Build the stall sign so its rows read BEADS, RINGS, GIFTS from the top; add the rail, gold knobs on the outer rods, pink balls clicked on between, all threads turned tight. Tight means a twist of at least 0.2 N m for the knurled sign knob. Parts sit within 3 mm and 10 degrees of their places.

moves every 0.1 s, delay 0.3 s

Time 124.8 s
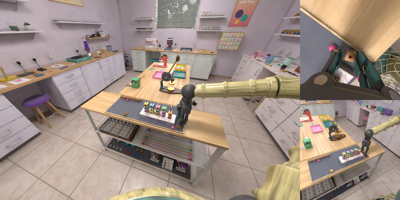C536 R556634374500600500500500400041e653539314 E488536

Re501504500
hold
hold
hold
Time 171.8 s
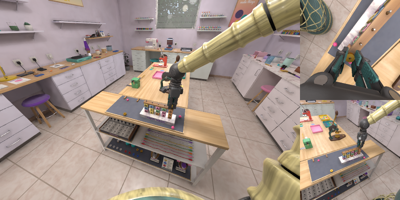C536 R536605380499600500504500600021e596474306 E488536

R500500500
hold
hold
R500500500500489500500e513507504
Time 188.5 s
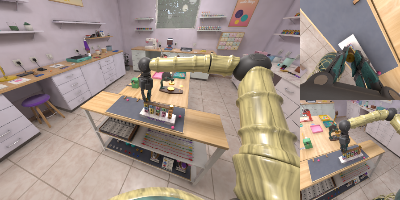C536 R493603397500600500595500531021e605536354 E488536

R500501499
hold
hold
R500501499500512499500
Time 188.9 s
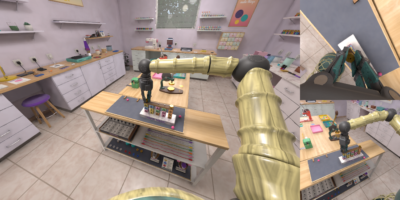C536 R493604397499600500595500531021e605537355 E488536

R500501499500525499500
R500501499500537500500e498493498
R500502499500546499500
R500502499500552499500e496488497
R500502499500553499500
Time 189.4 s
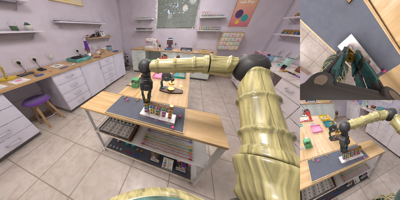C536 R493604397500600500599500513021e605535354 E488536

R500502499499552499500e496488497
R500502499500552499500
R500502499500552499500e495487496
R500502499499552500500
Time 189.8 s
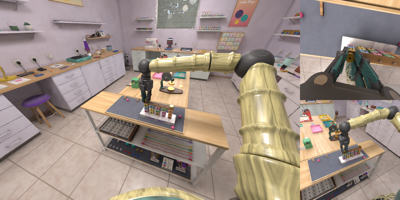C536 R493604397500600500583501444021e603530353 E488536

R500502499499553500500e494485495
R500502499500554499500
R500502499499555499500e492483494
R500502499499555499500
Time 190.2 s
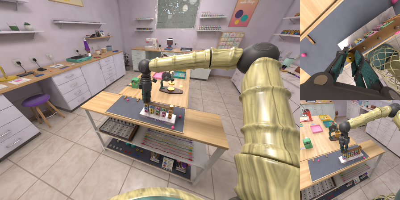C536 R493605397499600500521501402021e602525351 E488536

R500502499499554499500e490483494
R500502499499555499500
R500502499500555499500e489481492
R500502499500555499500
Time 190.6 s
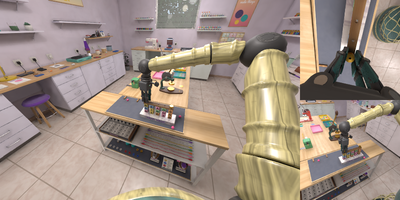C536 R493605397500600500444500417021e598517348 E488536

R500502499499554500500e486479491
R500502499500554499500e485479491
R500502499500555499500
R500502499499555500500e480477488
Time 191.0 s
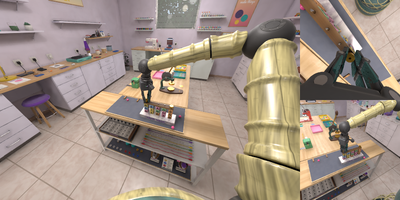C536 R493604397500600500401500485021e593508344 E488536

R500502499499555499500e479477487
R500502499500555499500
R500502499500555499500e474475486
R500502499500554499500
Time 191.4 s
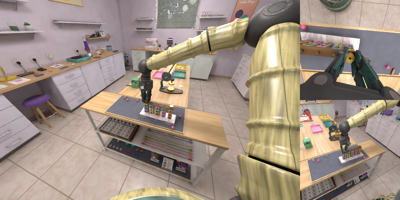C536 R493605397500600500415499553021e586499340 E488536

R500502499500554499500e469477484
R500502499499555499500
R500502499499548499500e461477481
R500502499500537499500e454476479
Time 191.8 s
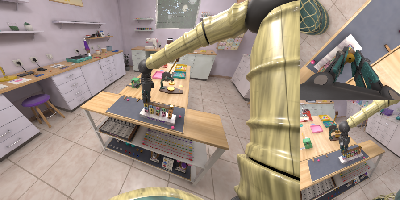C536 R493605397499600500490500599021e576488333 E488536

R500502499500525499500e458482481
R500502499500515499512e469489487
R500502499500507499500
hold
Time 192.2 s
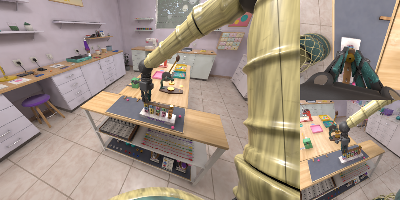C536 R493605397499600500556500583021e560479325 E488536

hold
hold
hold
R500500500500498500500e497499499
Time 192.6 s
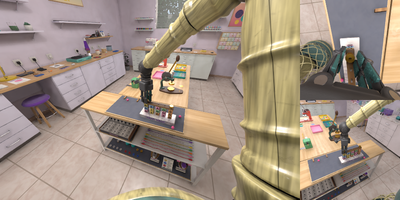C536 R493605397500600500567500574033e553475322 E488536

R500500500500489500500e495499498
R500500500500477500500e493498497
R500500500500465500500e503501502
R500500500499458500500
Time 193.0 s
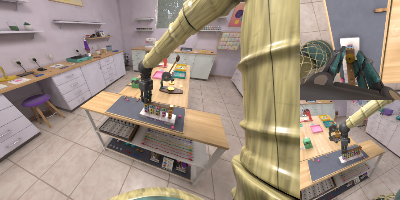C536 R493605397500600500566500575033e552475321 E488536

R500500500499453500500
R500500500500449501500e537517518
R499499499500448501500e540520519
R500500499500447500500
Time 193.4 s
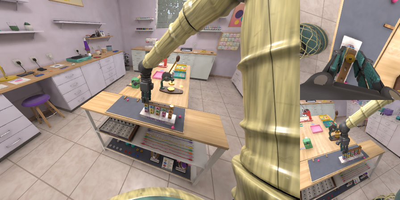C536 R493605397500600500524500597033e554476323 E488536

R500500501500448500500e533523517
R499500500500448500500
R500500500500447500500e530524516
R500499499499447501500
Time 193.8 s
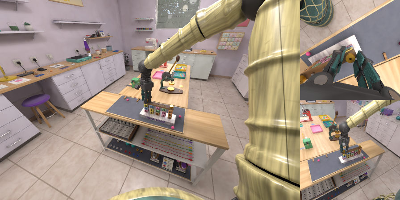C536 R493605397500600500449500586033e569484330 E488536

R500500500499447500500e525525515
R500500500500447500500
R500500500500447500500e520524513
R499500499500448500500
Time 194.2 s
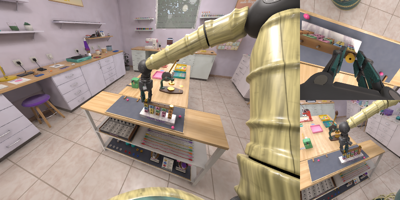C536 R493605397500600500403500524033e582494337 E488536

R500501500499448501500e516523511
R499500500499447500500e515523511
R500500500500447500500
R500500499500447500500e512520508
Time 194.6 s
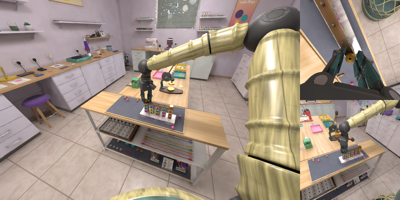C536 R493605397500600500410500457033e591504343 E488536

R499500499500447501500
R499500500500448501500e510520508
R499500500500447500500
R500500500500447500500e507518507
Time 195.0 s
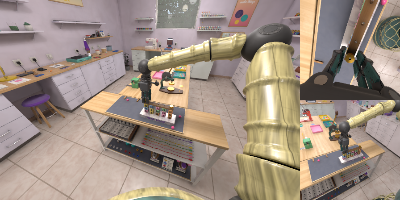C536 R493605397500600500468500405033e596514347 E488536

R500499500500446500500
R500500500500447500500e507518506
R499500499500455500500
R499500499499465500500
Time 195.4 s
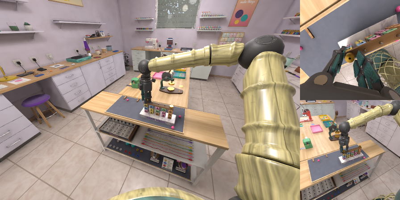C536 R493605397500600500553500415033e600521350 E488536

R500499500500477500500
R500500500500487500500e503506502
R500500500500494500500
hold
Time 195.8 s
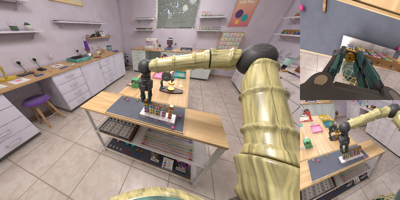C536 R493605397500600500594500467033e602527352 E488536

hold
R499499499500500500467
hold
hold
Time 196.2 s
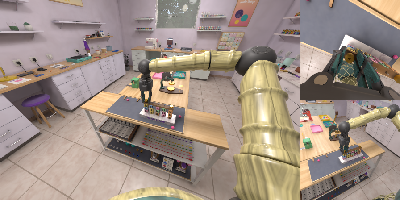C536 R493605397500600500598500479033e602529352 E488536

hold
R500500499500504500500
R500500499500514500500
R500500499500526500500
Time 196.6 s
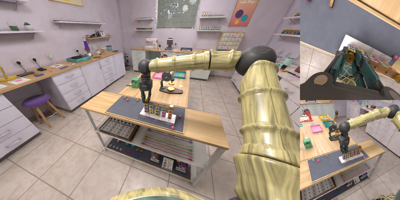C536 R493605397500600500598500479023e603529352 E488536

R500500499500540500500e497490496
R500500499500549499500
R500500499500552499500e494485495
R500500499500553499500
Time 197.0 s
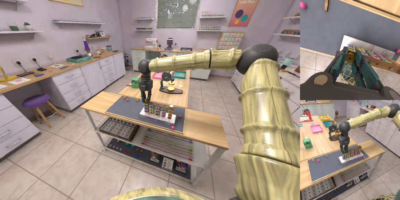C536 R493605397500600500592500460022e602526351 E488536

R500500499500554500500e493483493
R500500499500554500500
R500500499500554499500e490481493
R500500499500555499500
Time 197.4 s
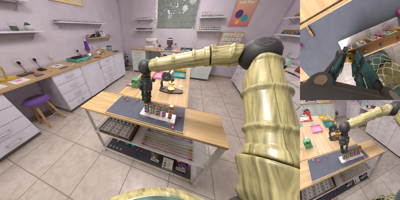C536 R493605397500600500540500408022e599520349 E488536

R500500499500555499500e488479491
R500500499500555499500
R500500499500555500500e485478490
R500500499500555499500
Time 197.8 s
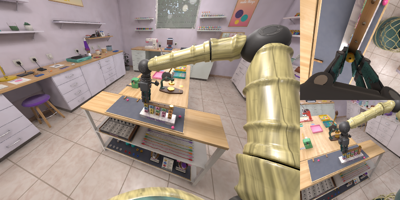C536 R493605397500600500460500408022e596512346 E488536

R500500499499556499500e481477488
R500501499500556499500
R500501499500555499500e477476487
R500501499500556499500
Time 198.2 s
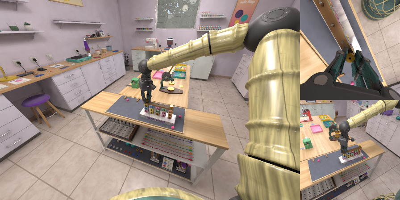C536 R493605397500600500406500467022e589502341 E488536

R500501499500555499500e472476485
R500501499500555499500
R500501499500555499500e467477483
R500501499500555499500
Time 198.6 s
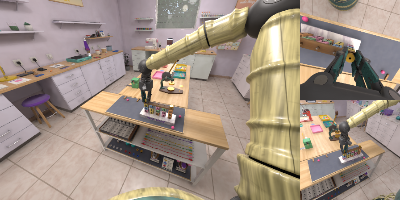C536 R493605397499600500412499548022e579492335 E488536

R500501499499556499500e461479481
R500501499499555499500
R500501499500545499500e465485484
R500501499500533499500e468488486
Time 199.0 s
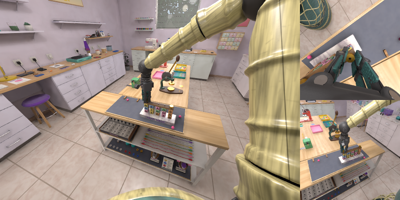C536 R493605397499600500476499597022e566482328 E488536

R500501499500521499500e470491488
R500501499500512499511e476494490
hold
R500501499500501499500
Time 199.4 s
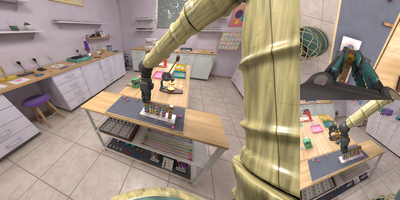C536 R493605397499600500541500591022e552475321 E488536

hold
hold
hold
hold
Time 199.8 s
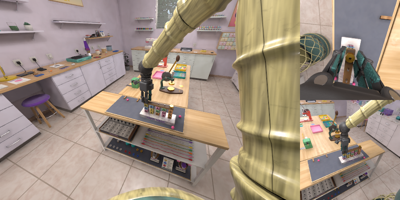C536 R493605397500600500551500586033e546473319 E488536

R500499500500488500500
R500499500500475500500
R500500500500462500500e530510514
R500501500500452500500
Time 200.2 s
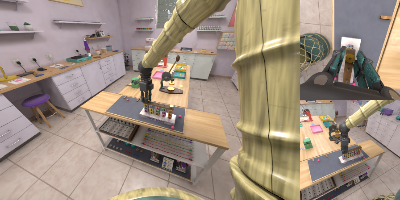C536 R493605397500600500549500587033e545473319 E488536

R501501500499448500500e540517520
R500500500499448500500
R500499500500447501500e537521519
R499500500500447501500
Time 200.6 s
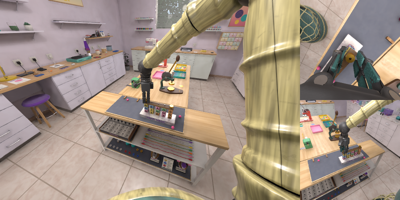C536 R493605397500600500491500600033e556477324 E488536

R500500500500447500500e532524518
R500500500500448500500
R500500499499447500500e528525516
R500500499499448500500
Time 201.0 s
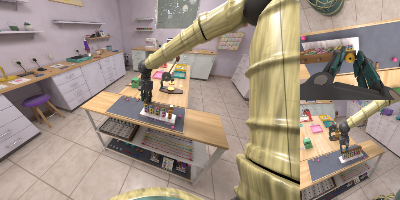C536 R493605397500600500422500563033e572486331 E488536

R499500500500447500500e522525514
R499500500500447501500
R500500500499447501500e519524512
R500500500500447500500e517523512
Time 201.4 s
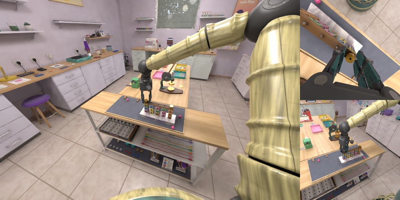C536 R493605397500600500401500489033e584496338 E488536

R499501500500447500500
R499500499500447500500e513522510
R500500499500447500500
R501500500500447500500e511521508
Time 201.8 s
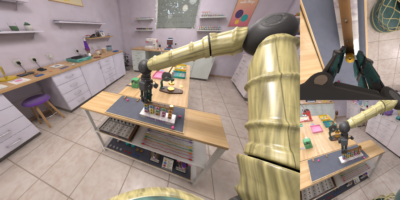C536 R493605397500600500438500422033e592506343 E488536

R499500500500447500500
R499500500499447500500e509519508
R500500500499447500500
R500501500500447501500e508518506
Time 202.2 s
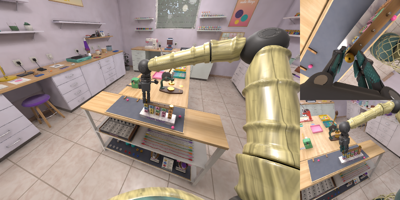C536 R493605397500600500513500401033e597515347 E488536

R500500500500447501500
R500499499500448500500e506517506
R499499499500457500500
R499501500500468500500
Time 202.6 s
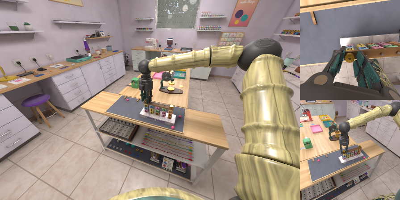C536 R493605397500600500579500439033e601523350 E488536

R500500500500480500500
R500500500500490500500
R500500500500496500500
hold
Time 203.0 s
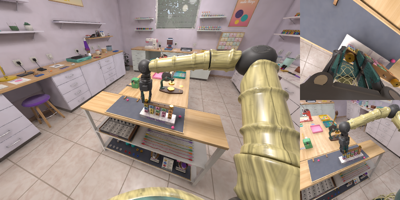C536 R493605397500600500600500493033e602528352 E488536

hold
R499499499500500500467
hold
hold
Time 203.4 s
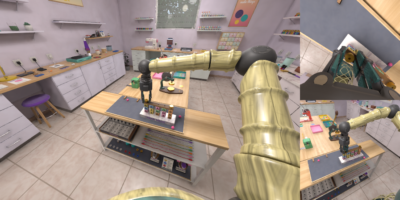C536 R493605397500600500600500499033e603529352 E488536

hold
R500500500500502500500
R500500500500512500500e501499499
R500500500500524500500
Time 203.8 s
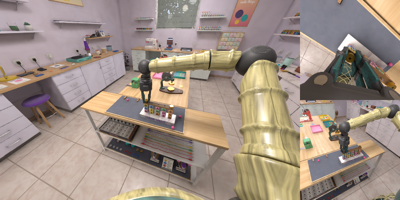C536 R493605397500600500600500499022e602528352 E488536

R500500499500537500500e498492497
R500500499500547500500
R500500499500552500500e495486495
R500500499500553499500
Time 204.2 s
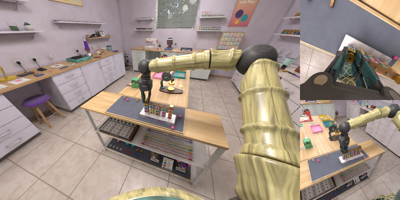C536 R493605397500600500598500481022e602527352 E488536

R500500499500553499500e493483494
R500500499500553499500
R500500499500553499500e491482493
R500500499500553499500
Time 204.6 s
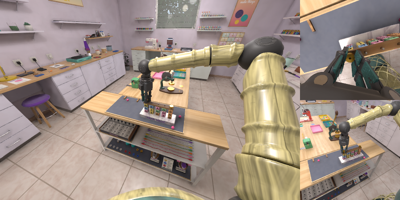C536 R493605397500600500551500414022e600521350 E488536

R500500499500553499500e489480492
R500500499500555499500
R500500499500555499500e486478490
R500500499500556499500
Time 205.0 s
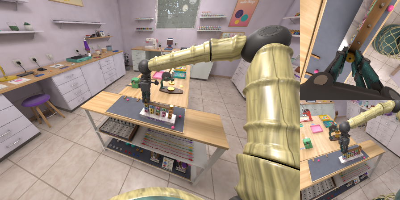C536 R493605397500600500474500403022e596513347 E488536

R500500499500556499500e482477489
R500500499500555499500
R500500499500555500500
R500500499500555499500e476475486
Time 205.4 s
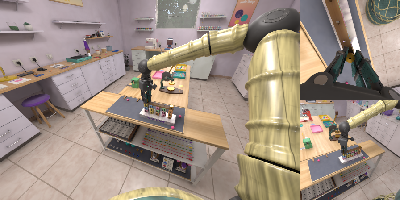C536 R493605397500600500412500453022e590504342 E488536

R500500499500556499500
R500500499500555499500e471476484
R500500499500555499500
R500500499500555499500e466477483
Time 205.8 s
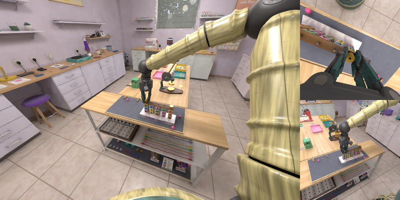C536 R493605397500600500406499534021e582494337 E488536

R500501499500556499500
R500501499499556499500e460479481
R500501499499549499500
R500501499500537498500e470488487
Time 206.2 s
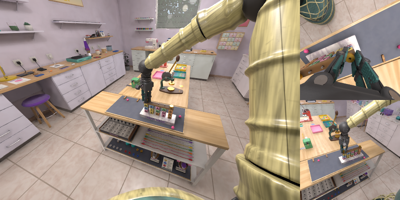C536 R493605397499600500461499592021e569484330 E488536

R500500499500525498500
R500500499499514499512
R500500499499506500500
hold
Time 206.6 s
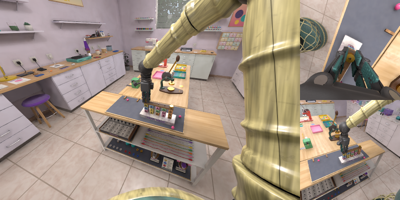C536 R493605397500600501525500597021e555476323 E488536

R500500500500500499500
hold
hold
hold
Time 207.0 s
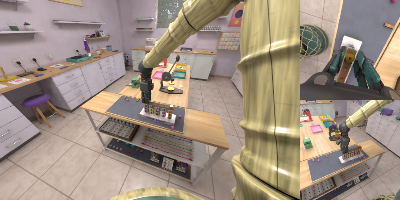C536 R493605397500600500534500594034e552475321 E488536

R500500500500488500500
R500500500500475500500
R500500500500462501500e531513514
R500500500500452501500
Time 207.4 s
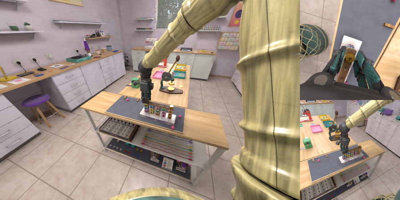C536 R493605397500600500532500595034e551475321 E488536

R500500500500448500500e537520519
R499500499500448500500
R499500500499448500500e534523518
R500500500499447500500
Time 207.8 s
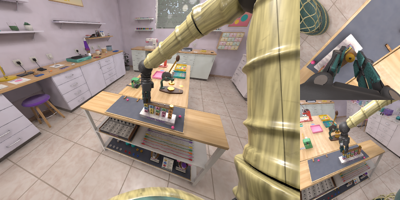C536 R493605397500600500471500596034e562480326 E488536

R500500500500447501500e529524516
R499500500500447501500
R500500500500448500500e524525515
R500500500500448500500
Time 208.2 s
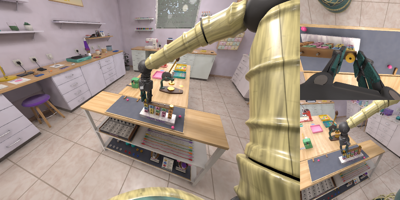C536 R493605397500600500411500547034e576489334 E488536

R500500500500447500500e520524513
R500500499500447500500
R499500499499448500500e516523511
R499500499499447500500
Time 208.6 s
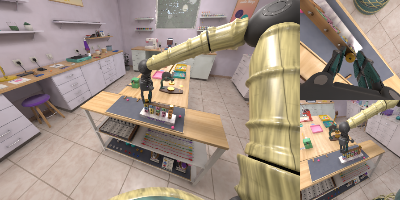C536 R493605397500600500405500470034e587500340 E488536

R500500500500447500500e513522509
R500500500500448501500
R499500500500448501500e511520508
R500500500500448500500
